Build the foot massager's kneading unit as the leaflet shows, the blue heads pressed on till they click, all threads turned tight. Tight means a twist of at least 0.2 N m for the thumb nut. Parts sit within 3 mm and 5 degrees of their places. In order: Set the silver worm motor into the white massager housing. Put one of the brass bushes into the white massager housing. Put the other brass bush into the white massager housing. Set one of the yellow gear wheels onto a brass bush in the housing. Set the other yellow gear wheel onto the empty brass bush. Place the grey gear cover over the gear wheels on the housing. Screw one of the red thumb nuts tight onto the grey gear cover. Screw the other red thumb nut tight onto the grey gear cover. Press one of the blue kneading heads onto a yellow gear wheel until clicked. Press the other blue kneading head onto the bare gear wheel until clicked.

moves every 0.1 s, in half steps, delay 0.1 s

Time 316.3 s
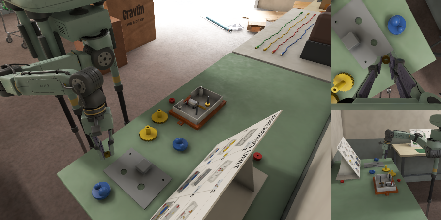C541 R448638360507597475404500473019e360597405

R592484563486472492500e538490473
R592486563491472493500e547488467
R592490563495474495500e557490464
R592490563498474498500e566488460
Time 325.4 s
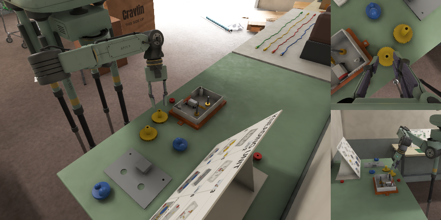C541 R488637418507592461402500482036e410577389

R500542488
R501534492
R501524494
hold
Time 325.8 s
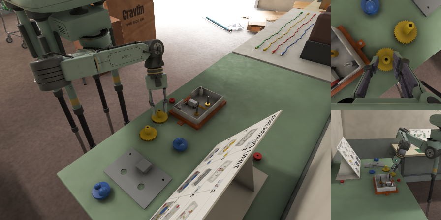C541 R488644416507592461402500482036e410581387

hold
R500500500
hold
R500500500500500500474
hold
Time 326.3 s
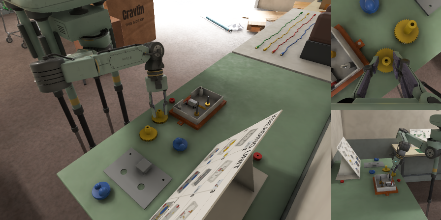C541 R488646415507592461402500482036e410582387

hold
hold
hold
hold
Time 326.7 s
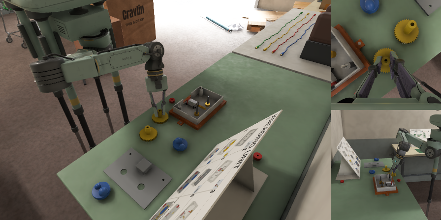C541 R488646415507592461402500482019e410582387

hold
hold
R500498500
R502484502
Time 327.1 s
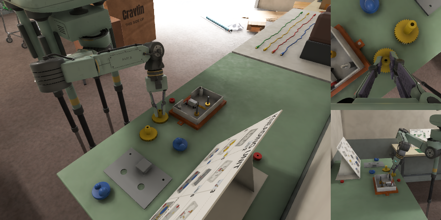C541 R488646415507592461402500482018e410582387

R504464501500498500500
R517442505500490500500e504476510
R535430512500480500500e516472509
R560426520500466500500e536476506
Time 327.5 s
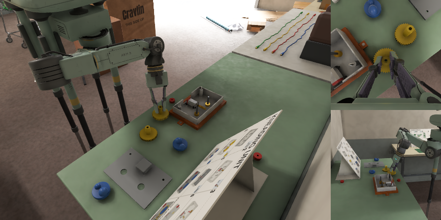C541 R489639415508592462402500480018e410579388

R577432525500454500500e549484504
R593446531500446500500e563496501
R602462535500440500500e569508498
R608482536500438498500e573520497
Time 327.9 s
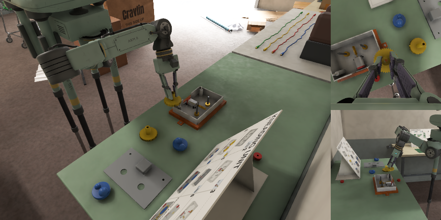C541 R504625420518592466412500452018e420575389

R610498536500436498500e573526499
R612506537500436498500e575532501
R606514536500438498500e569534502
R588522529502448498500e555536503
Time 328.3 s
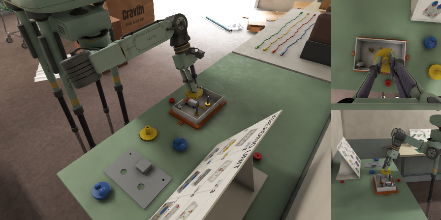C541 R524623427530592475438499422018e436580389

R565530521502460498500
R537530512500478498500
R515526505500490498500
R502516502
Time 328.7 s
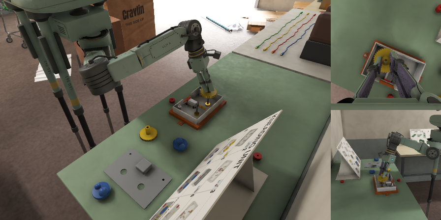C541 R541628433537592487467500406018e445586390

hold
hold
hold
hold
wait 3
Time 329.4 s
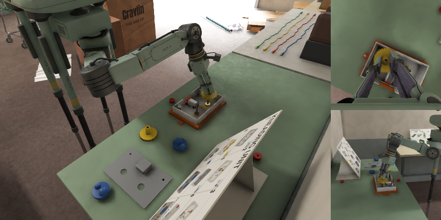C541 R541631433537592488469500405018e445588389

R500504498
R500508498
R498510498
R498510500
R500512500
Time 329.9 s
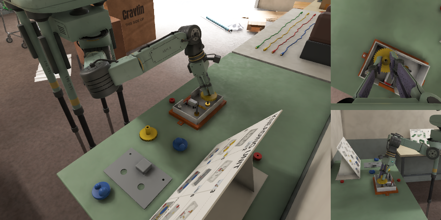C541 R541632433537592488469500405018e445589389

R500512500
R500512500
R500510500
R500512500
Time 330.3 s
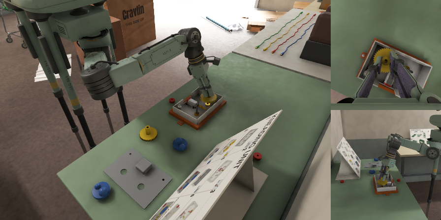C541 R541635433537592488469500405018e445590389

R500512500
R500512500
R500512500
R500512500e500500500
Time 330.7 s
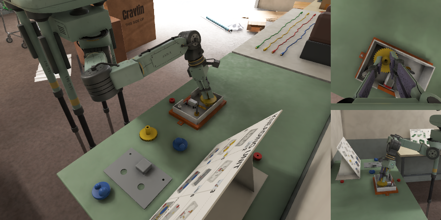C541 R541637433537592488469500405018e445591388

R500510500e500498500
R500510500
R500512500
R500512500
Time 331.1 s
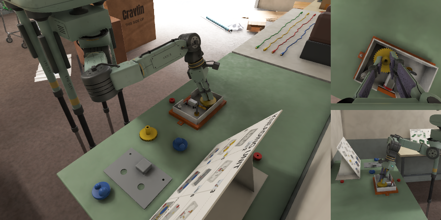C541 R541640433537592488469500405018e445592388

R500512500
R500512500
R500512500
R500512500
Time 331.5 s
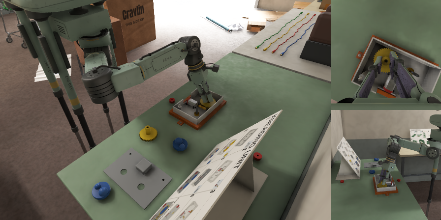C541 R541642433537592488469500405018e445593388

R500510500
hold
R500510500
R500498500
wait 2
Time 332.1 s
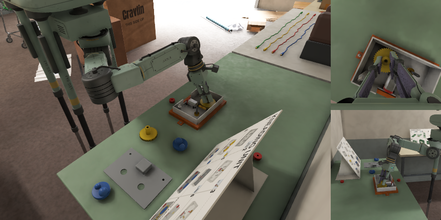C541 R541643433538592488469500405018e445593388

R500500500
hold
hold
R500498500500500500517
hold
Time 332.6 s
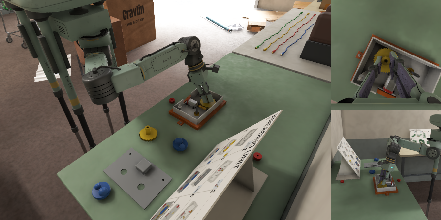C541 R541642433537592488469500405018e445593388

hold
hold
hold
hold
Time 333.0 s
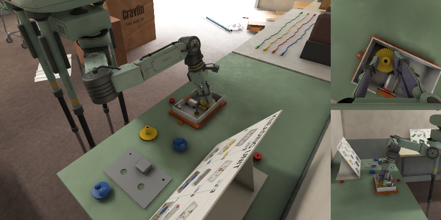C541 R541642433537592488469500405036e445593388

R500490500
R500476500
R496456499
R491440495500502500500
R473438482500508500500
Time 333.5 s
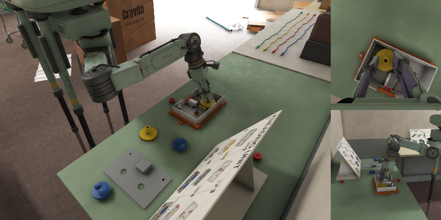C541 R541638433537592488469500405036e445592388

R443452465500516500500e444470492
R418470451500524500500
R409484445500526500500
R407494443500526502500e405500488
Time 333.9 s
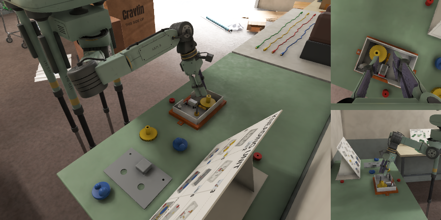C541 R531627426536592484460500409036e434586387

R407500443500526502500e402500495
R405502443500526502500e400504499
R405504443500526502500e399510503
R407506443500526502500e402514509
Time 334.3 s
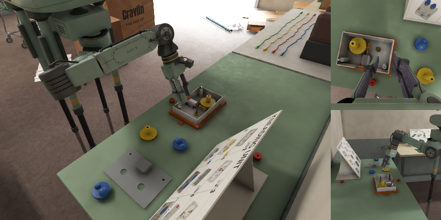C541 R514626416533592479445500416036e413587385

R407508443500528502500e401516515
R405512443500528502500e398520520
R405514443500526502500e399520528
R414518448500524500500
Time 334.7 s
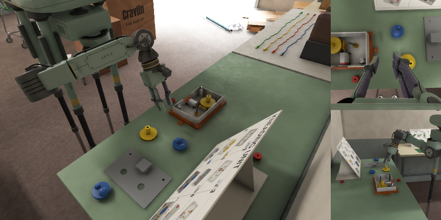C541 R492628403528592472429500430036e392591388

R428526458500520500500
R450530470498514502500
R473530482498508502500
R489522494
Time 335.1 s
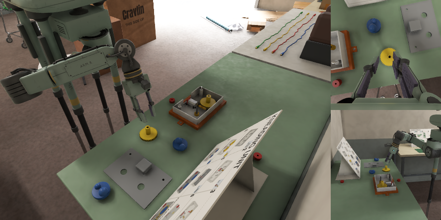C541 R477633394524592469420501441036e376597394

hold
R500502500
hold
hold
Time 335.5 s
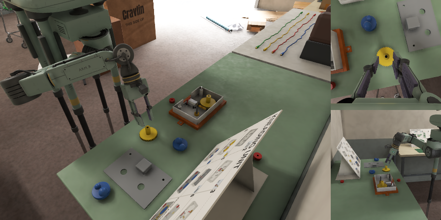C541 R475636393523592468419500442036e375598395

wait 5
R500502500
hold
R500502500
hold
hold
R502514498
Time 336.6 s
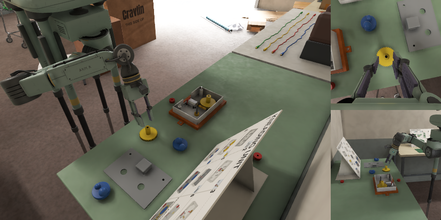C541 R475636393523592468419500442036e375598394

R503528495
R505540493e498516498
R507540491e498514498
R505534493
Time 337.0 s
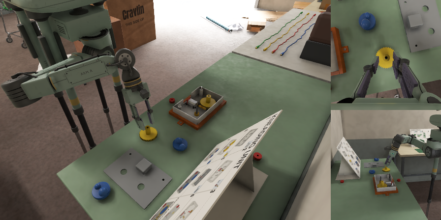C541 R476641393523592468419500442036e375601394

R503522495
R502510498
hold
hold
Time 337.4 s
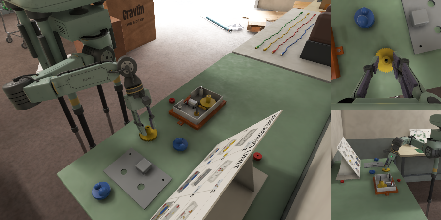C541 R477646391523592468419500442036e375603394

hold
R500500500500500500474
hold
hold
hold
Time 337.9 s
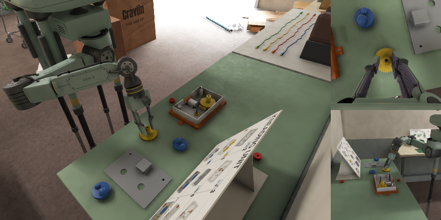C541 R477646391523592468419500442028e375603394

hold
hold
hold
hold
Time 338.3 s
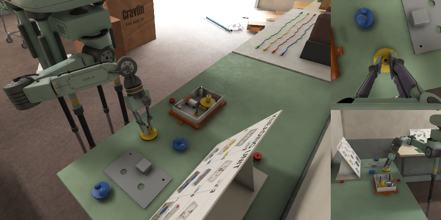C541 R477646391523592468419500442018e375603394

R500490500
R500476502
R511458506500498500500
R531446515500492500500
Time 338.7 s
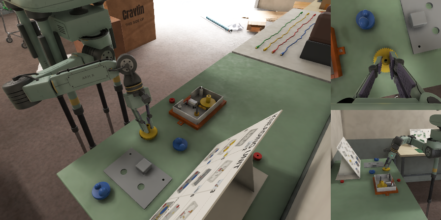C541 R477643392523592468419500442018e375602394

R556446529500484500500
R576456540500478500500e578464472
R589468547500476500500e590466470
R592472549500476498500e595472475
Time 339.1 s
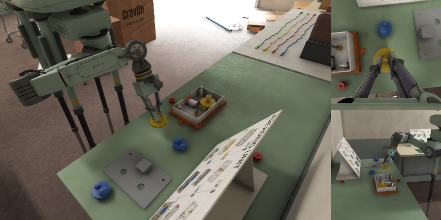C541 R489633398526592471426500433018e386595389

R594476551500474498500e598478481
R594478549500474498500e599482487
R594482549500474500500e598484491
R596486550500474500500e597488495
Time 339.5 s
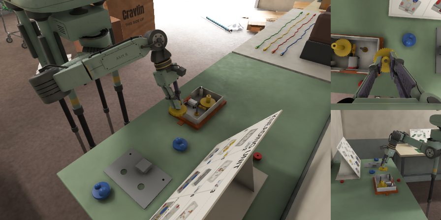C541 R509628408531592476439500420018e407590385

R587496546500476498500e587494501
R572508538500480498500e569502502
R545518523500486498500e541508501
R522520512
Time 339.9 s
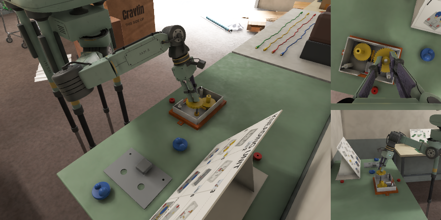C541 R524628416534592481451499413018e425588385

R507516503
R500508500
hold
hold
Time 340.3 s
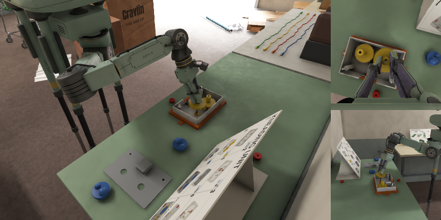C541 R527631418535592482454500411018e428590385

R500500500
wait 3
R500500500
R500504500
R502508500
R502510500
R500512500
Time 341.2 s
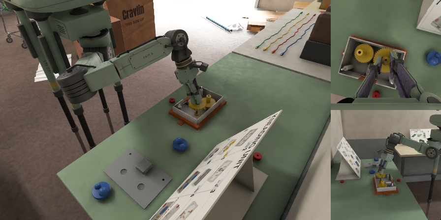C541 R527632418535592482454500411018e428590385

R498512500
R500512500
R500512500
R500510500
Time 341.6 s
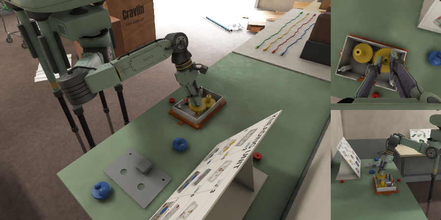C541 R527634417535592482454500411018e428592385

R500510500
R500512500
R500514502
R500512502
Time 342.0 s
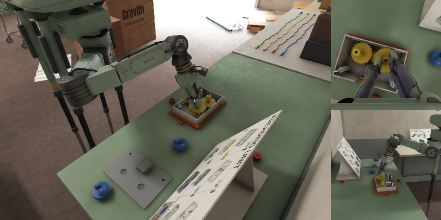C541 R527636417535592482454500411018e428593384

R500512500
R500512500
R500512500
R500510500
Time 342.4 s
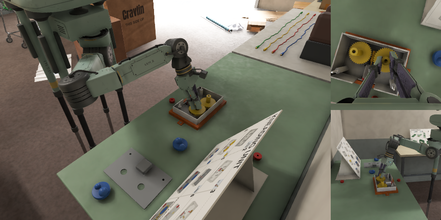C541 R527639418535592482454500411018e428594384

R500512500
R500512500
R500512500
R500510500e496500499
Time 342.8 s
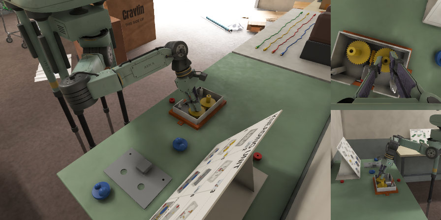C541 R527642418535592482454500411018e428596384

R500510500e500500500
R500510500e500502500
Re502504500
R500500500
